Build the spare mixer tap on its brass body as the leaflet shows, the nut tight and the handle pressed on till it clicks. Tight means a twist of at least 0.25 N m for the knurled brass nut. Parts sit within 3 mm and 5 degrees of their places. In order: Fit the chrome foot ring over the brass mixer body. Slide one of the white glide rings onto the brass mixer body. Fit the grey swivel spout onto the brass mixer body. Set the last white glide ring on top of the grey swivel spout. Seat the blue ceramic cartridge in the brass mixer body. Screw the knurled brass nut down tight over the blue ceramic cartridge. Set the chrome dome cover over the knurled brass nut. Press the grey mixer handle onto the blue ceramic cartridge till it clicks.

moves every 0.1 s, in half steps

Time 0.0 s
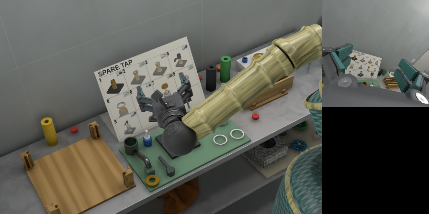C543 R487723510482508598596482519112e601674497

hold
R506508508499498499500
R514522521493494496500
R525540541487490494500
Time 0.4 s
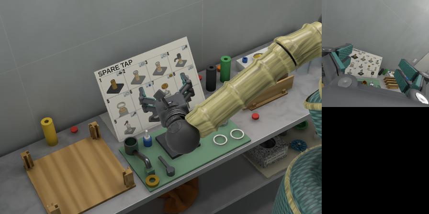C543 R489727512479511597595481523112e602674500

R534558558483488492463
R538570565480486490500
R540574566480484490500
R541576567480484490500
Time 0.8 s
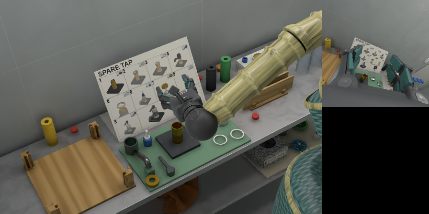C543 R497742527470526592591478536075e612677519

R541576567478484488500
R540574566478484488500
R540576566478484488500
R540574566478484488500
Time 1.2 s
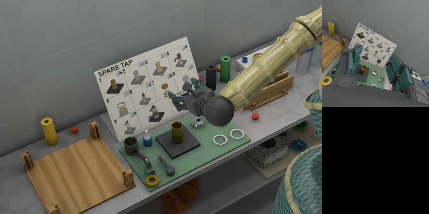C543 R506758541462543582583478550075e625684540

R541574565477486490500
R543576566478486491500
R540574566480484490500
R540572566478484488500
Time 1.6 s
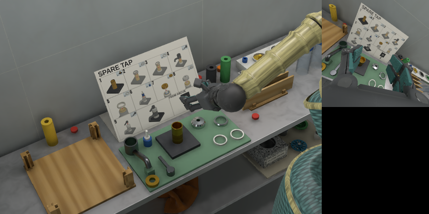C543 R514775556457558569575481563075e640696559

R541574565478484488500
R541574565480484490500
R541574565480484490500
R541574565480484490500
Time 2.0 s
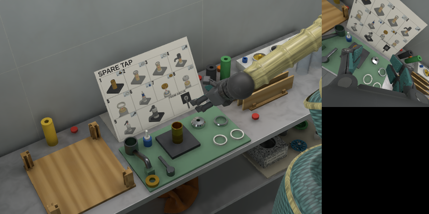C543 R523791570455571554565486574075e656710573

R541574565478484488500
R540572563480484490500e566572541
R540574566480484490500e561574537
R540574566480484490500e557570530
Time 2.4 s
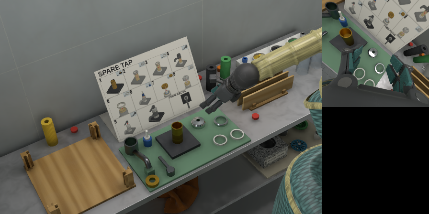C543 R532807584455582536555493583075e671726582

R541574565478484488500e552568526
R535576554481488491500
R524582539487492494500
R512574519496494496500
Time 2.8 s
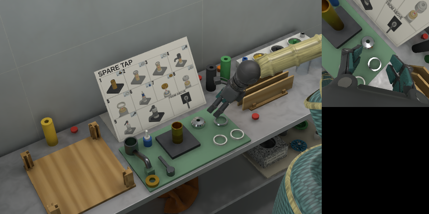C543 R539822594458588523548500588075e679739587

R503558506499498499500
R500534500
R500512500
hold
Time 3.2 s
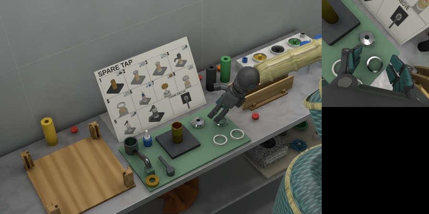C543 R539831595458588522547500588075e678743589

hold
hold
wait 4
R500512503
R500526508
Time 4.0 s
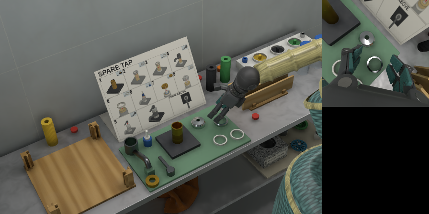C543 R539832596458588522547500588075e678744589

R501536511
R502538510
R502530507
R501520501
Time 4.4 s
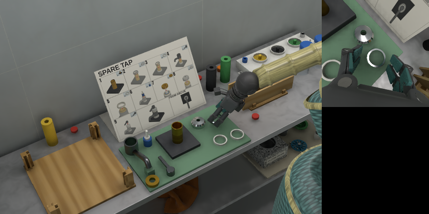C543 R540839598458588522547500588075e677747591

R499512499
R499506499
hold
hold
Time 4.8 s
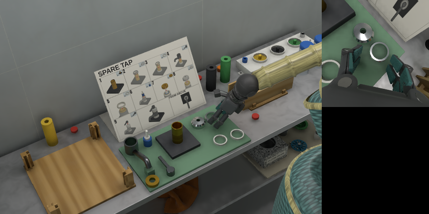C543 R540841598458588522547500588075e676748591

hold
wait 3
R497482500500494500500
R496468502500486500500e514496497
R490472505500474500500e513510501
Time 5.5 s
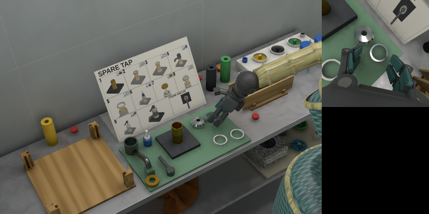C543 R539837598457588520543500590075e678747591

R486490506500466500500e509520505
R483498509500462500500
R481496509500460503500
R482498508500460503500
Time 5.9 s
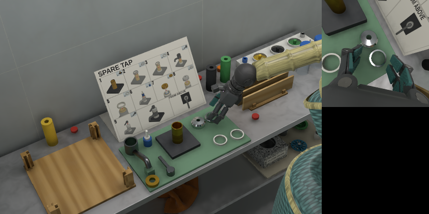C543 R536836600452588508517500599075e679752592

R482498508500460503500
R483498509500462500500
R483496509500464500500
R486496506501472501500
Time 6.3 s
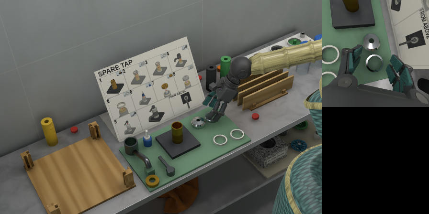C543 R532835602452587494488500599075e677760595

R492498503500480503500
hold
R499500501500498500500
hold
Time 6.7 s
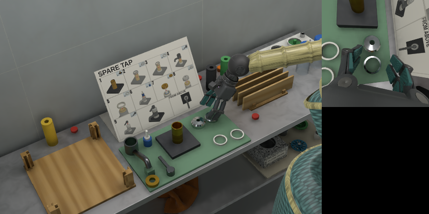C543 R531835602451587490479500598075e677762595

R499500499
hold
hold
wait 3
R500514500
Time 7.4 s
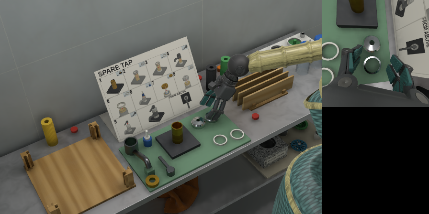C543 R531835602451587490479500598075e677762595

R500526500
R500528500
R500518500
R499510499
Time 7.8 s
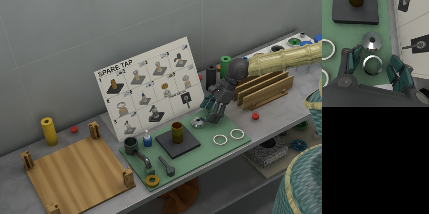C543 R531840602451587490479500598075e676765596

R499506499
hold
hold
hold
R500500500500500500460
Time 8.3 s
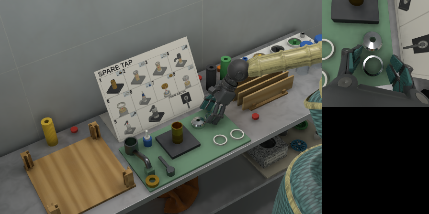C543 R531841602451587490479500598075e676765596

R500500500500500500460
R500500500500500500460
R500498500500500500460
R499498499500500500490
R499500499500500500490
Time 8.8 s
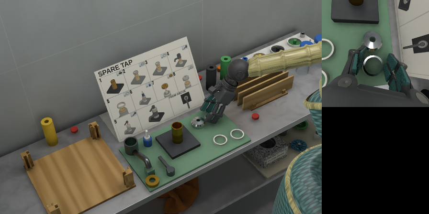C543 R531841602451587490479500598058e676765596

R497488497501500499490
R496468496
R481450482500502500500
R457442461500506500500
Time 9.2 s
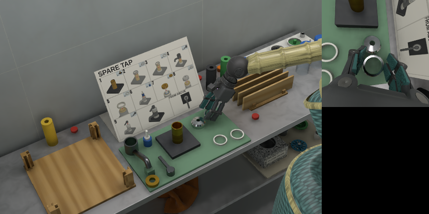C543 R529835601451587490480500598058e675761595

R440442448500508500500
R432442441500508500500
R434440439500508500500
R432440441500510500500
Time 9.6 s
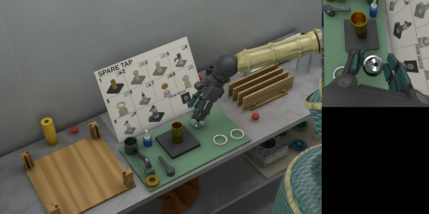C543 R516822589451587493486500599058e662750594

R432440441500510500500
R434442442500508500500
R435454444500508500500
R437478445499510501500
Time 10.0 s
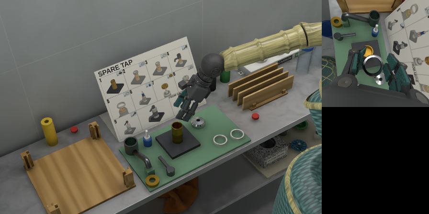C543 R501810576451587497493500600058e647739590

R450506457
R476528478501502501500
R496530496
R500516500
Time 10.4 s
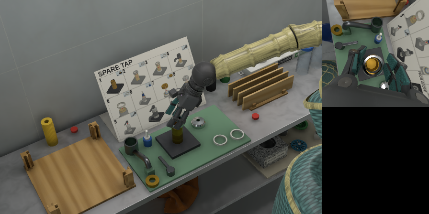C543 R494814570451587498496500600058e639737588

hold
hold
hold
hold
hold
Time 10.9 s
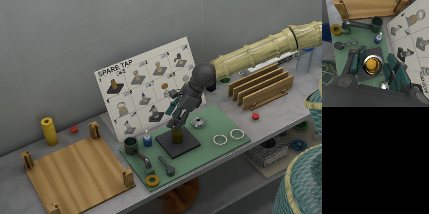C543 R494815570451587498496500600058e639737588

R501498499500502500500
hold
R500500500500500500500
hold
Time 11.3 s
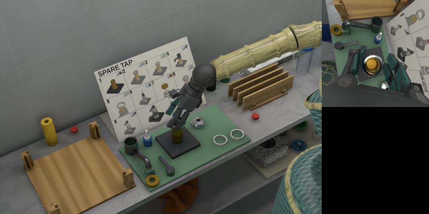C543 R494815570451587499497500600058e639737588

R499502499
R500508497
R500516497
R501528499
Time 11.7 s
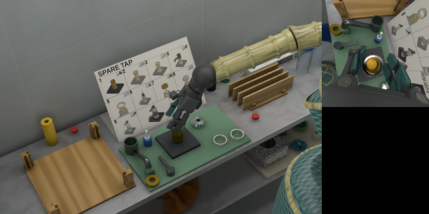C543 R494817570451587498497500600058e639738589

R500536500
R500548500
R501558499
R500560500
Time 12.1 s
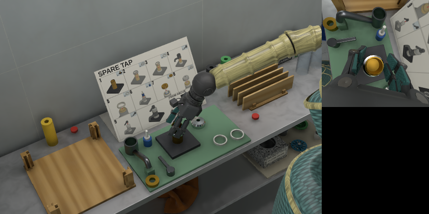C543 R494827570451587498497500600058e637742590

R500556500
R501544499
R501530499
R500512500
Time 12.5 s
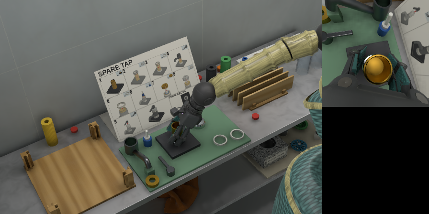C543 R494837570450587498497500600058e635746591

hold
hold
R500500500500500500517
hold
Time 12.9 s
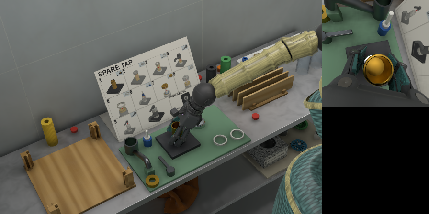C543 R495837570451587498497500600060e635746591

hold
hold
R499490499
R499472499
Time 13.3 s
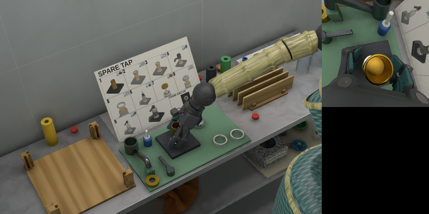C543 R494836570451587498496500600075e635746591

R501448499
R506424500
R524432500500508497495
R555460502500518497500
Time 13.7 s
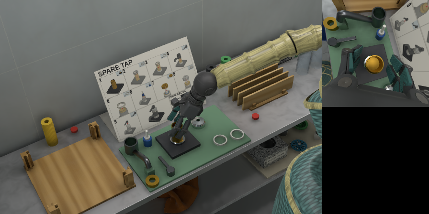C543 R497823570451587500499500600074e639739589

R579496502500524497500e563466490
R588522502499526499500
R588538502500526497500
R588542502500528497500
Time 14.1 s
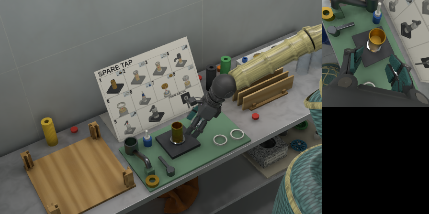C543 R515826570453588508518500598070e652733587

R585538502498526496500
R582538502498524496500
R568532503500520497500
R551524500500516497500
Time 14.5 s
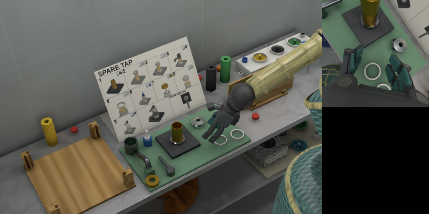C543 R532834571456589516535500594070e663731586

R528514499500510497500
R511506499
hold
hold
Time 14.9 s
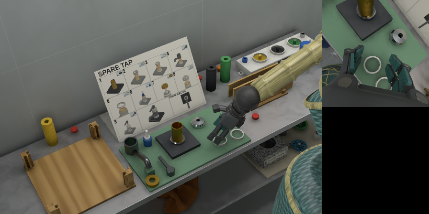C543 R536836571458589518539500592070e665731586

hold
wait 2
R500510500
R500520500
R500522500
